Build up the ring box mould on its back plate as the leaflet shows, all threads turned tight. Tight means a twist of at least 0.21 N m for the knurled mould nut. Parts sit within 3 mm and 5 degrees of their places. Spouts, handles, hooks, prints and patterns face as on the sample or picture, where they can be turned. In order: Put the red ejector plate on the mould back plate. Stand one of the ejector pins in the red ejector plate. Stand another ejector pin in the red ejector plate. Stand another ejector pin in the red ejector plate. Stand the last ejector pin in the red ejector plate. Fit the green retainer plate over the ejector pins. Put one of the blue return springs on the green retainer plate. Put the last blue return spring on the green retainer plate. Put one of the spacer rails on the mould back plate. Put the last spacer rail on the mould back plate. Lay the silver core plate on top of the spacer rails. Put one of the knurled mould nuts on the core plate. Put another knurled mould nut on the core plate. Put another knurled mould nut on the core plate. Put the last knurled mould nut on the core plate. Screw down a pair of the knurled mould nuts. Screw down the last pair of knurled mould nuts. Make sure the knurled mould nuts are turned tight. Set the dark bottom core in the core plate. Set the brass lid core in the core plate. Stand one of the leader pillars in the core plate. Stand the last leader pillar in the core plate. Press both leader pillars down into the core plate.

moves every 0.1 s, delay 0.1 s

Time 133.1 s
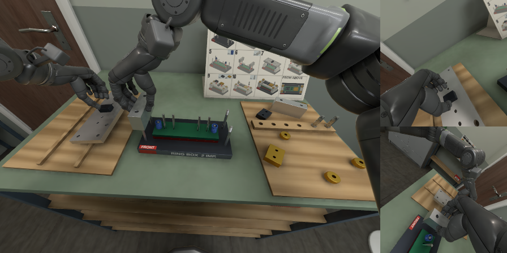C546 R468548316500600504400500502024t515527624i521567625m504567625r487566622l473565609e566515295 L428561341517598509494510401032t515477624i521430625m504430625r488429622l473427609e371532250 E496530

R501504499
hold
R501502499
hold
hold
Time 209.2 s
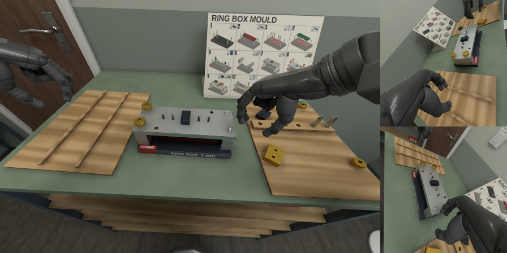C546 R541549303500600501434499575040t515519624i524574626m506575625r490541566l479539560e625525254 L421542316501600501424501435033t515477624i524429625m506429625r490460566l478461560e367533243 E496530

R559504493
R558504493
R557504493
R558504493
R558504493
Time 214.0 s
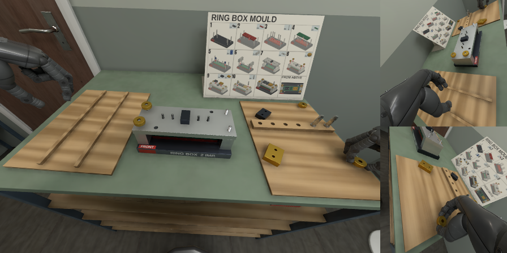C546 R611574295500600500434500575020t515528624i524563625m506564625r490540560l479539554e634560210 L421542316501600501424501435033t515477624i524429625m506429625r490460566l478461560e367533244 E496530

R494489501
R486480503r500501498l500501498
R470477509
R456478514
R446481517r499501499l500501499
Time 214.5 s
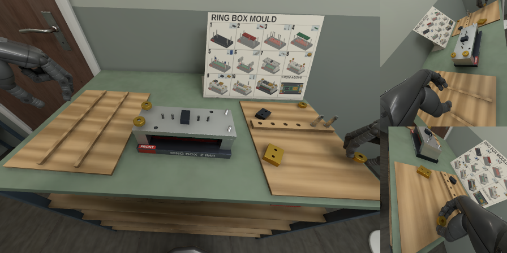C546 R603567298500600500434500575020t515528624i524563625m506564625r490541557l479540552e635555217 L421542316501600501424501435033t515477624i524429625m506429625r490460566l478461560e367533244 E496530

R445483516
R444484516
R444484517
R445484517
R445484517e489468540
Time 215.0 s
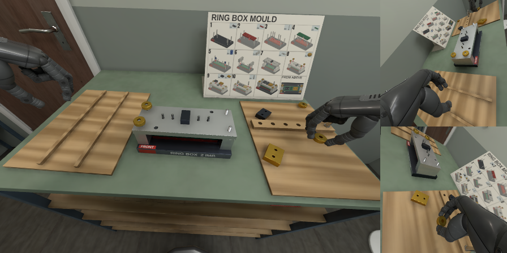C546 R576559307501600500434500575020t515528624i524563625m506564625r490542556l478541551e634542236 L421542316501600501424501435033t515477624i524429625m506429625r490460566l478461560e367533243 E496530

R445485517e486465539
R445484517
R445485517
R445484517500500501500
R446484516
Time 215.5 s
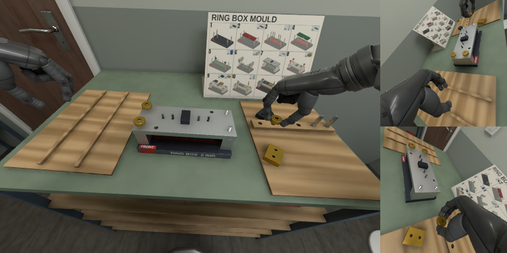C546 R548552316501600500434501575020t515528624i524563625m506564625r490542556l478541551e624525257 L421542316501600501424501435033t515477624i524429625m506429625r490460566l478461560e367533243 E496530

R447485516e465470537
R453489514t500511497m501495498r500501499l500501500e468475530
R463495511e474482522
R479502506
R492505502
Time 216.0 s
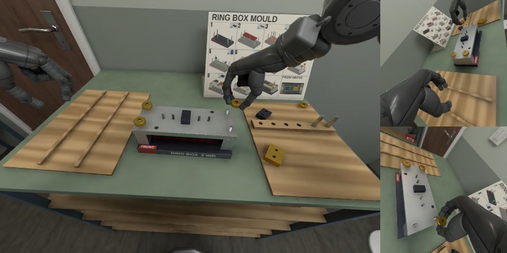C546 R526548323500600499434501575020t514528624i524563625m507564625r490543556l478542551e610514270 L421542315501600501424501435033t515477624i524429625m506429625r490460566l478461560e368532243 E496530

R500505499
hold
hold
hold
hold
hold
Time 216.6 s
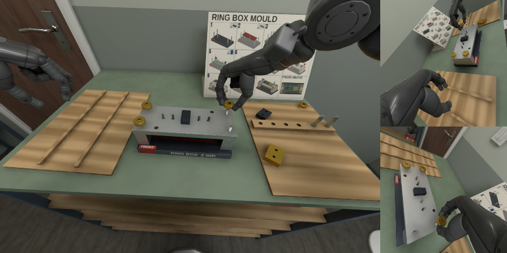C546 R524549324500600500434500575020t514528624i524563625m507564625r490543556l478542551e610515270 L421542315501600501424501435033t515477624i524429625m506429625r490460566l478461560e368532243 E496530

R501499499
R502499499
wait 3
R500500499
R501502499
R501504499
R501505499
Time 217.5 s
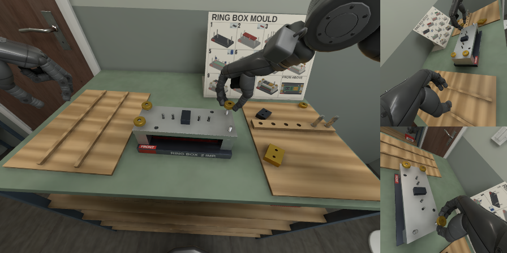C546 R525550324500600500434500575020t514528624i524563625m507564625r490543556l478542551e611516270 L421542315501600501424501435033t515477624i524429625m506429625r490460566l478461560e368532243 E496530

R501504499
R501504499
R501504499t502511498m499494498
R501505499
R501504499
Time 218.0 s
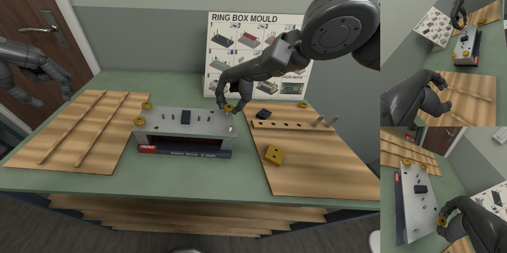C546 R525553324500600500434500575020t514528624i524563625m506564625r490543556l478542551e611517271 L421542315501600501424501435033t515477624i524429625m506429625r490460566l478461560e368532243 E496530

R500504499
R500503499
hold
R501499499
hold
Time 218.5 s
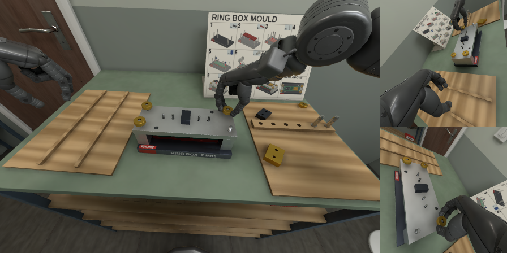C546 R525554324500600500434500575023t515526624i524565626m506565625r490543556l478542551e611517271 L421542315501600501424501435033t515477624i524429625m506429625r490460566l478461560e368532243 E496530

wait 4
Rt500507498i500496499m500497498
Rt500501500i500499500m500499500
Rt500499500i500501500m500501500
Rt500498500i500502500m500501500
Rt500498500i500502500m500502500
Rt500497500i500503500m500503500
Rt500493500i500508500m500508500r500498502l501499502
Ri500508500m500508500r500499504l500499503
Rr501497505l501498506
Rm500502500r500499506l500499503
